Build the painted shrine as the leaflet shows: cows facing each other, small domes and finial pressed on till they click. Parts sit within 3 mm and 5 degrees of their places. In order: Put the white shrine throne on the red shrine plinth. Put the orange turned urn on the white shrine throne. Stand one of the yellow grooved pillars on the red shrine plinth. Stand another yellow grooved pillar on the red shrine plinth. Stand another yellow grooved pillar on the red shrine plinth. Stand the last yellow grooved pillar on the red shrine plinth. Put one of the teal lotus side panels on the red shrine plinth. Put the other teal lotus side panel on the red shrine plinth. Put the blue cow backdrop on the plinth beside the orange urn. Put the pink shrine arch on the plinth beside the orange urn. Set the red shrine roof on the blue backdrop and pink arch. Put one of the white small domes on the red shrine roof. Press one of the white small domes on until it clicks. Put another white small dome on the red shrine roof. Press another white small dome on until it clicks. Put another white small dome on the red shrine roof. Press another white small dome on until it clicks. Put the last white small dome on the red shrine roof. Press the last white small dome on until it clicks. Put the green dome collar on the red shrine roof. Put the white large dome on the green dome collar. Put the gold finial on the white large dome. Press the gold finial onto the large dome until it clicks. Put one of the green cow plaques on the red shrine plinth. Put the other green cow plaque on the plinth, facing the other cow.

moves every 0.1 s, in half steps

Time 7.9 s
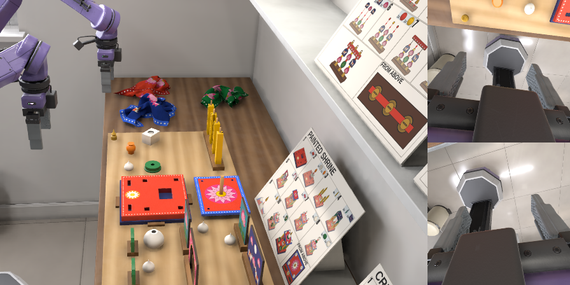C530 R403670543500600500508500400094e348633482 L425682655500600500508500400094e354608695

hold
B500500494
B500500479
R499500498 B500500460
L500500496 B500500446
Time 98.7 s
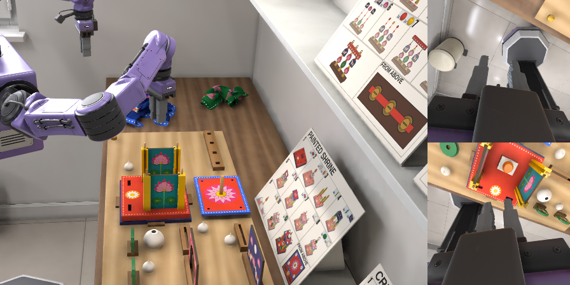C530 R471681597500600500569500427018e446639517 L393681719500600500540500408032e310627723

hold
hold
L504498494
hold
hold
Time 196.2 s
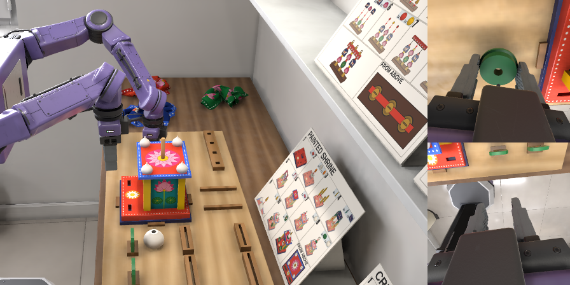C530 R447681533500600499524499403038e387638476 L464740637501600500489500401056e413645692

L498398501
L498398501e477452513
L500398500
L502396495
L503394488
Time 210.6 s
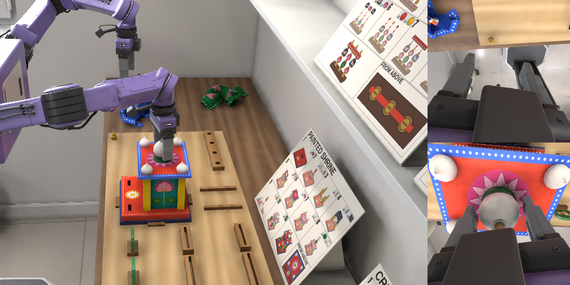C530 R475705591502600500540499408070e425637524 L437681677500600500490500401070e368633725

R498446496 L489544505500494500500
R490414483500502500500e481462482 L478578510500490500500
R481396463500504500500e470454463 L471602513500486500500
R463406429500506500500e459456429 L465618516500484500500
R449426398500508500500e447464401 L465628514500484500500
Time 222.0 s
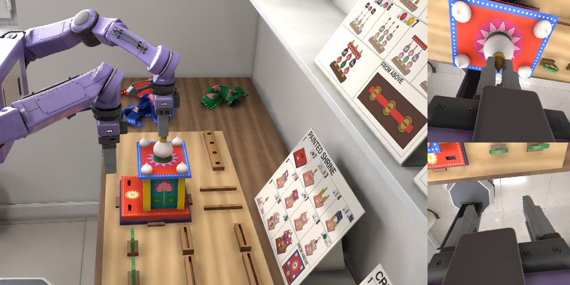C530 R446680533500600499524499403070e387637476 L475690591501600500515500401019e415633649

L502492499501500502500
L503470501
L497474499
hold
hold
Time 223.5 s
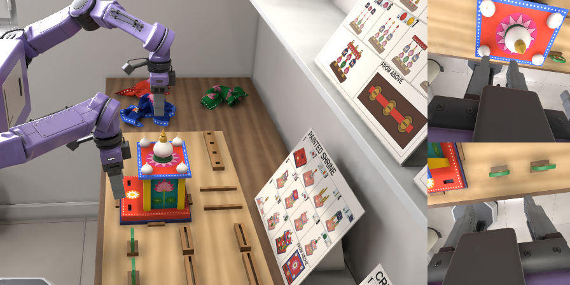C530 R452698532515599503520499402073e384647472 L471677600501600500512500401029e411623663

R538636502508508464500 L436504645501512502500e454476657
R535626500507506466500 L436508645501512502500e447488651
R530610499506506469500 L434510646501512502500e439500646
R522584501504504474500 L434510646501512502500e433510638
R516562502503504481500 L435512648501514502500e426520632
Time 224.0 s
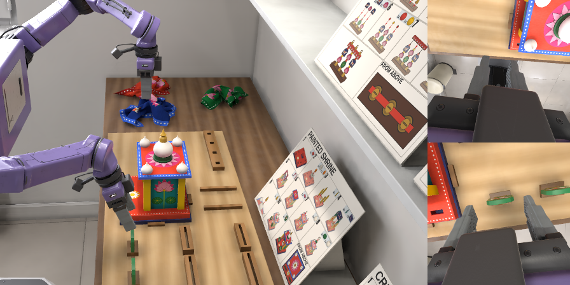C530 R460724533537593505515500401073e383655470 L458677630501600500504500400029e400620692

R510536502503502488500 L435512648501514502500e420528624
L437512647501514502500e415538617
L436512645501512502500e410546611
L437510643501512502500e406554602
L440510635502512504500e410556587
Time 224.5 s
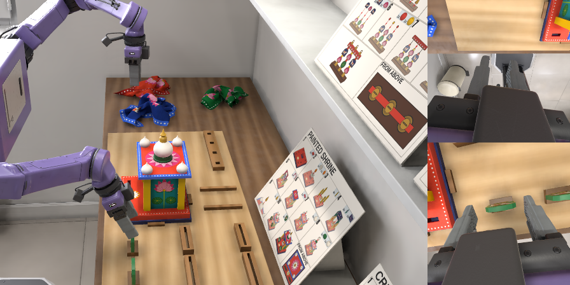C530 R461729533542591506514500401073e383656470 L446679658501600500495500400029e384627715

L447510621501510502500
L458508596502508504500
L470506569501506502500
L481504541
hold
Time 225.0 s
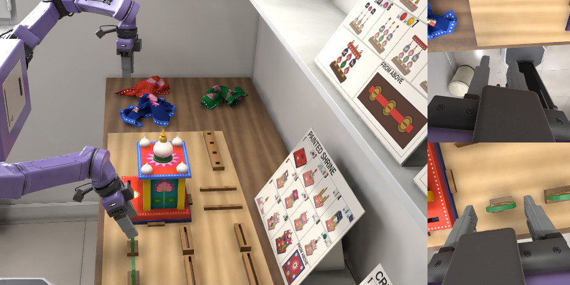C530 R461729533542591506514500401073e383656470 L438680676501600499490499401029e371636726

hold
hold
hold
R502516499
R502534499
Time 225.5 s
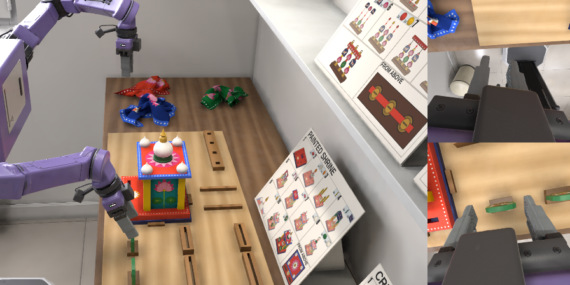C530 R461729533542591506514500401073e383656470 L438681677500600500489500401029e370637726

R502550499
R500556500500498500500
R498550501
R498540501
R498524501499500498500
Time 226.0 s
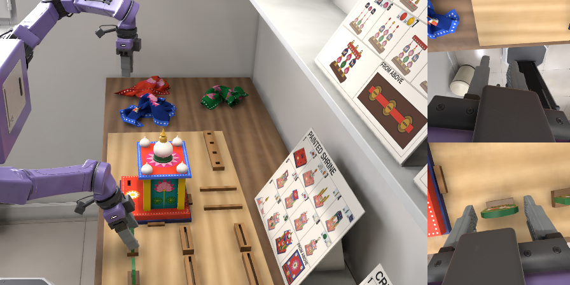C530 R461739533542591506515500401073e386657471 L438681677500600500490500401029e370637726

hold
hold
R500502500
hold
hold
R500500500500500500460
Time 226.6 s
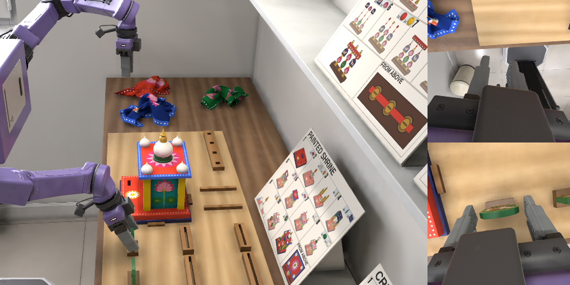C530 R461740533542590506515500401068e387657472 L438681677500600500490500401029e370637726

R500500500500500500460
R500500500500500500460
R500500500500500500490
R500500500500500500490
R500500500500500500490
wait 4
R500476500
R499454503
R496434521
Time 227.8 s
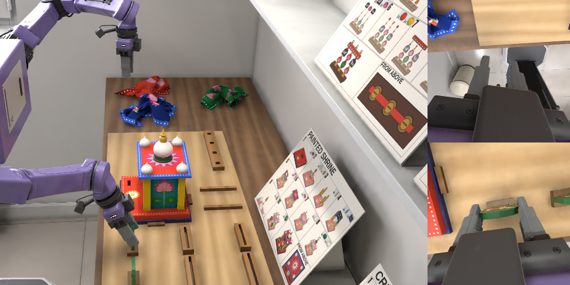C530 R461736533542590506515500401055e386657471 L438681677500600500490500401029e370637726

R491432544e509484505
R487446578e543474522 L498500501
R484462606e570468539
R481480627
R479492639
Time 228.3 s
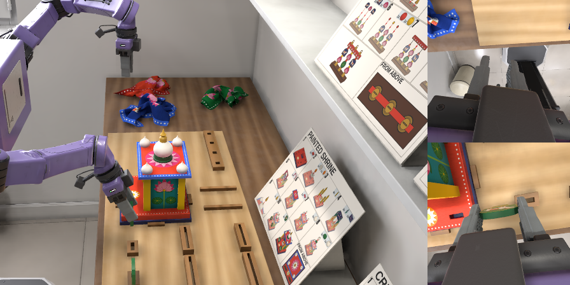C530 R458728549542590505514499401055e394652476 L437681677500600500490500401029e370637726

R477496644
R474500646e608468603
R474500646
R474500646
R476500647
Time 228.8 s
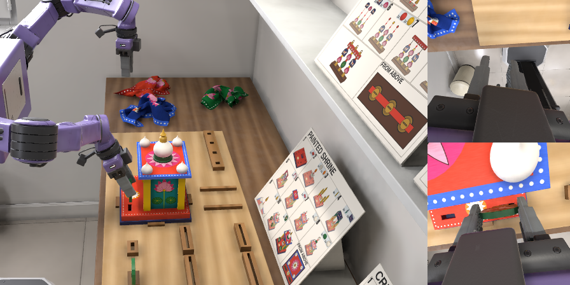C530 R454727577542591505514499401055e415645496 L437681677500600500490500401029e370636726

R475500645e570488631
R478504635e557498626
R479508619
R483514589
R488518560
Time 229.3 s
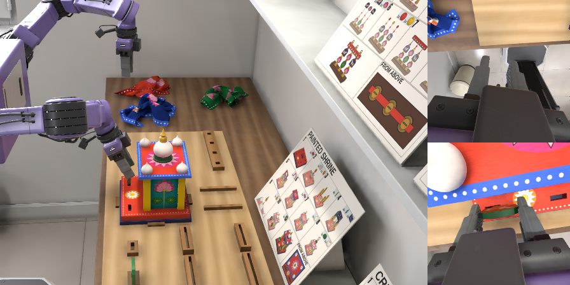C530 R450729600542591505514499401055e425643520 L437681677500600500490500401029e370637726

R493516534
hold
hold
hold
hold
R501506497
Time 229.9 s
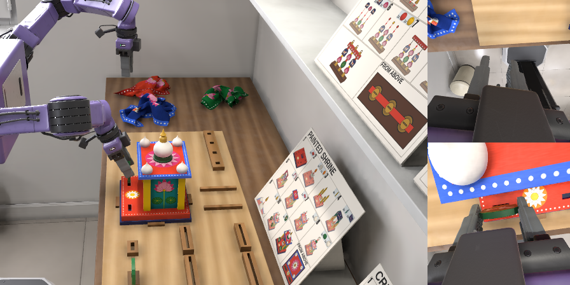C530 R449731603542590506515499401055e427644525 L437681677500600500490500401029e370637726

R501512497502498499500
R501520497
R501524497
R500528500
R500528500500500500500e505522502
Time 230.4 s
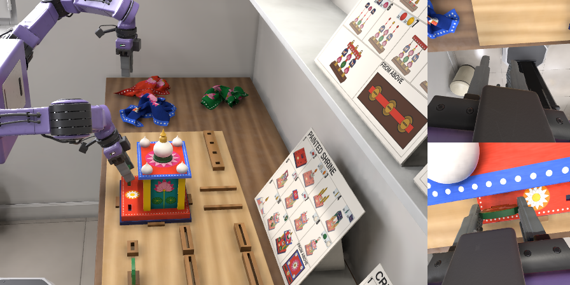C530 R449735603542590507515500401055e427646525 L437681677500600500490500401029e370637726

R500522500
hold
hold
hold
R500502500500500500513
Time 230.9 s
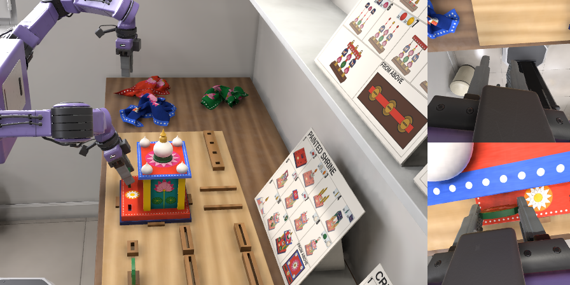C530 R449737603542590507515500401055e428648525 L437681677500600500490500401029e370637726

hold
hold
hold
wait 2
R500474500500500500506
R500444500
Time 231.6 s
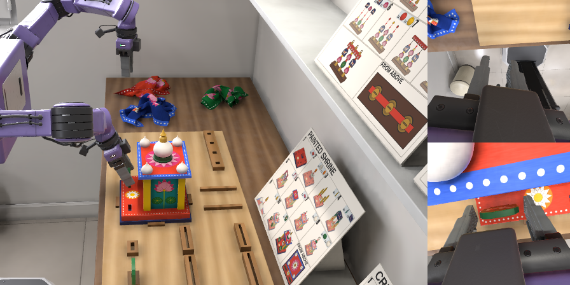C530 R449736603542590507515500401073e428648525 L438681677500600500490500401029e370637726

R502402499e482444480
R500374500e475432474
R500354500e470426472
R500344500e465424472
R500342500e462424475
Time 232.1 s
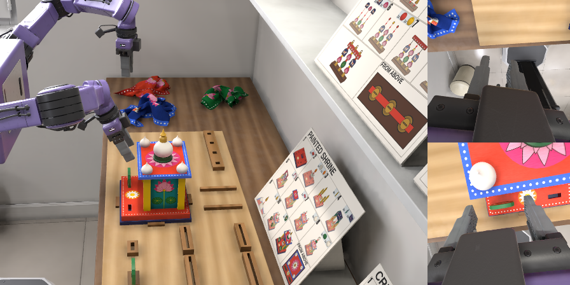C530 R450711603542590507515500401074e423636520 L437681677500600500490500401029e370637726

R498342496500498500500e459432472
R502356479498480501500e459456448
R506378460498460501500e460490415
R512426433498434501500e462540381
R516476414500418500500
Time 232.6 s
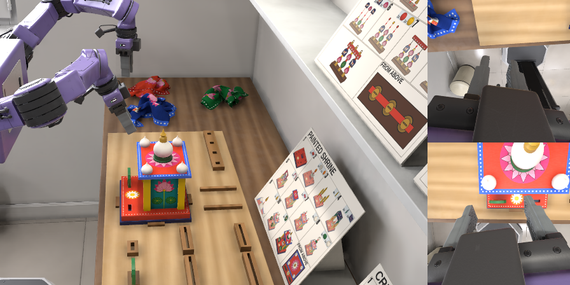C530 R450687597540591515536500407074e416629509 L437681677500600500490500401029e370637726

R516518400500406500500
R517540396500402500500
R515548397500400500500e433602390
R515550397500400500500e434592411
R512552396499400498500
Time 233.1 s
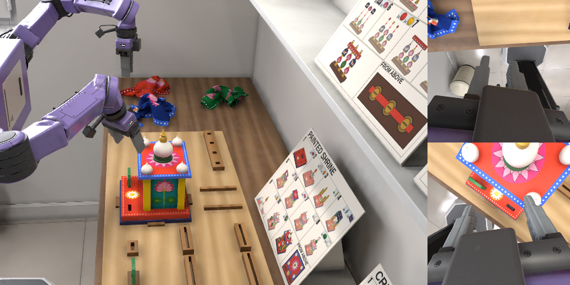C530 R454695578522591536585501448074e405648485 L437681677500600500490500401029e370637726

R512554391499400498500
R512554389499400498500
R512552389500400500500
R510550390500398500500
R510550390500398500500e499524498
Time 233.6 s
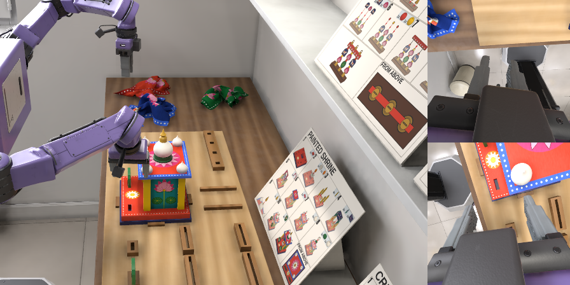C530 R456705557495591542599500511074e397657477 L437681677500600500490500401029e370636726

R511552388500398500500e511526506
R512552385500398500500
R512552385500398500500
R513552382500398500500
R513552382499400498500
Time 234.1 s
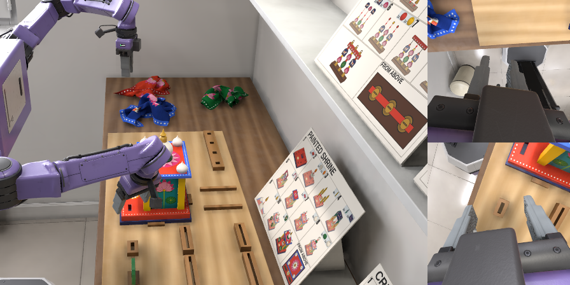C530 R458715535470590531571500570074e400661479 L437681677500600500490500401029e370637726

R515552382499400498500
R516552381499400498500e528520523
R518550380497400499500e525524522
R518548389497406499500e522530521
R518542400497416499500
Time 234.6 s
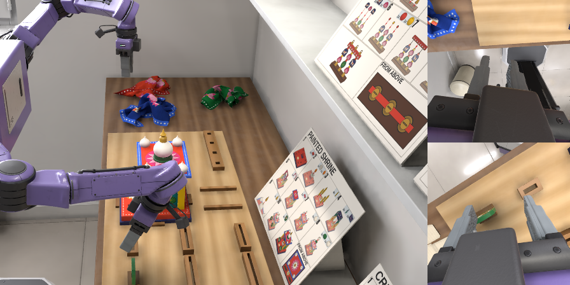C530 R462724513458591507514499599074e405665483 L438681677500600500490500401029e370637726

R515534421497432499500
R510526440497450499500
R506516464497468499500
hold
hold
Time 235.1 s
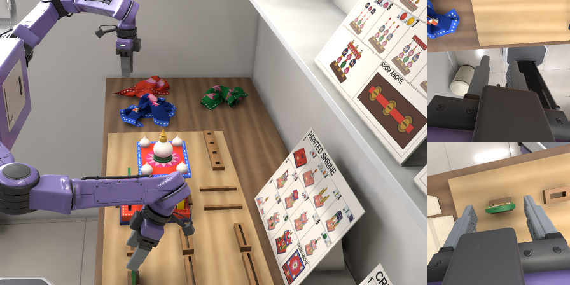C530 R463729503458591495486499599074e406668485 L437681677500600500490500401029e370636726

hold
hold
hold
R502516499
R502532499
R500550500500498500500
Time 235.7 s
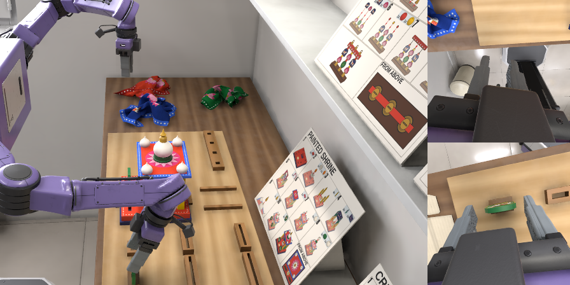C530 R464731503458591494486500599074e406669485 L437681677500600500490500401029e370636726

R500556500
R500550500
R500540500
R500524500499500498500
hold
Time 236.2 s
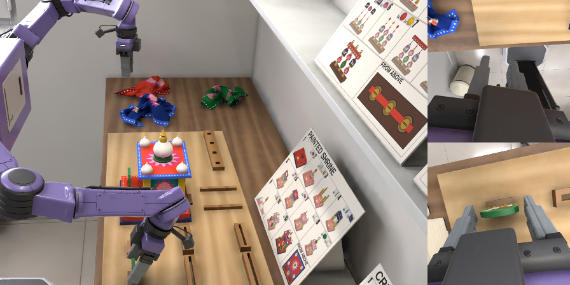C530 R464739503458591494485500599074e407672486 L438681677500600500490500401029e370636726

hold
hold
R500500500
hold
R500500500500500500460
R500500500500500500460
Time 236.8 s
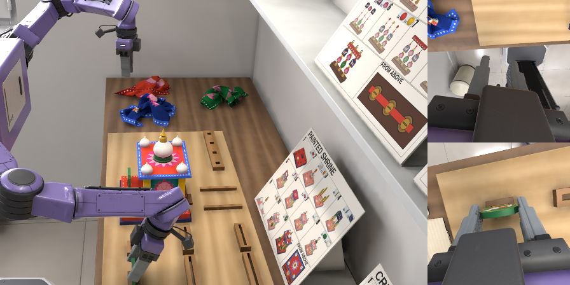C530 R464740503459591494485500599055e407672486 L437681677500600500490500401029e370636726

R500500500500500500460
R500500500500500500490
R500500500500500500490
R500500500500500500490
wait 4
R500474500
R499450503500504500500
R496430520500522500500
R491428539500544500500e492472488
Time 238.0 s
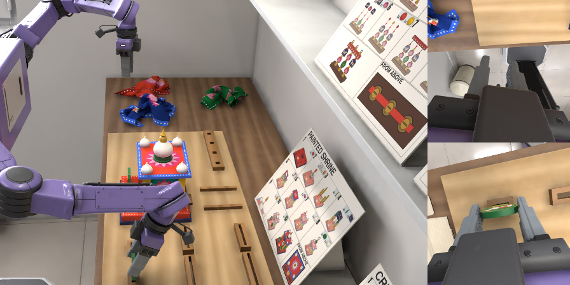C530 R464736503459591494486500599055e406670485 L438681677500600500490500401029e370636726

R488446560501568502500
R486466572501584502500
R486484581501594502500
R487494583501600502500
R488498585503602501500
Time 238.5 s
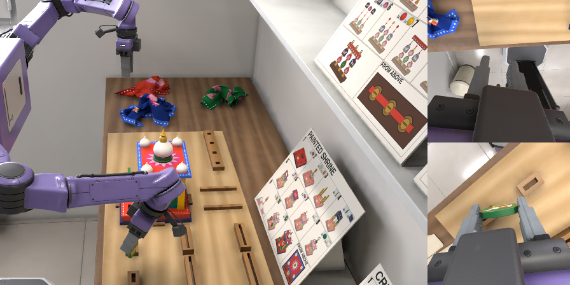C530 R461727516461591516539501592055e403666482 L438681677500600500490500401029e370636726

R488498585502602499500e463500471
R490498584502602499500e452502467
R491498583502600499500
R492500580502600499500
R492500580502600499500
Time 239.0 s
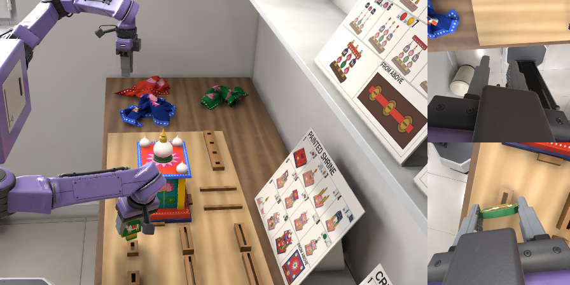C530 R459727532480591536587500548055e395666476 L437681677500600500490500401029e370637726

R493500578502602499500
R493498578502602499500
R493498576502602499500
R494498575502600499500
R494498573502600499500e495500498
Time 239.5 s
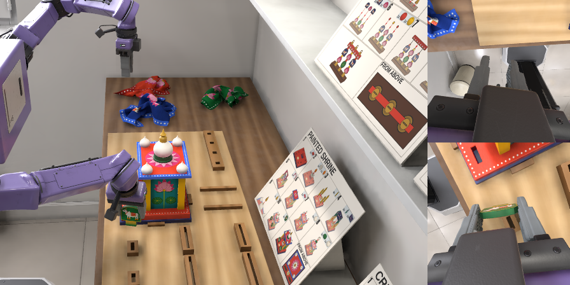C530 R458727547507591540599500483055e389664473 L437681677500600500490500401029e370637726

R493498571502600499500e509504505
R491498572502600499500e522506510
R490498570502600499500
R489500568502602499500
R490500566501600497500
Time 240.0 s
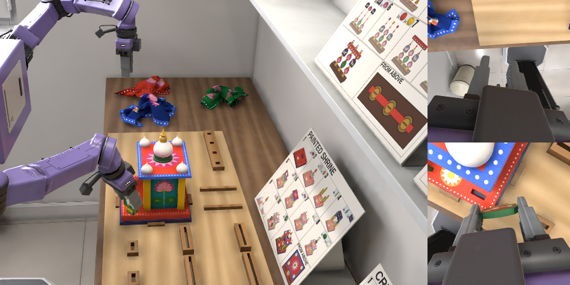C530 R456727560530591528568500426055e394665475 L437681677500600500490500401029e370637726

R490500561501596497500
R490504555501586497500e580502560
R493512543501568497500e568506557
R494518531502548499500e549510546
R497516517502528499500e528508529
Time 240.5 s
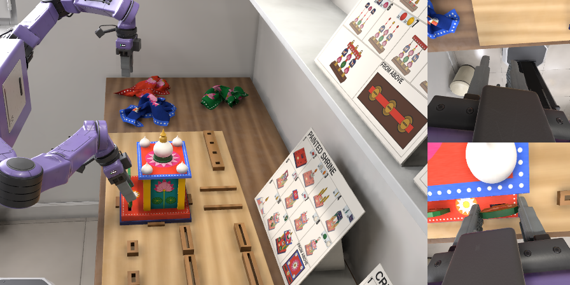C530 R454729570541591508521499402055e408665486 L438681677500600500490500401029e370637726

R497510508
hold
hold
hold
hold
R500504500
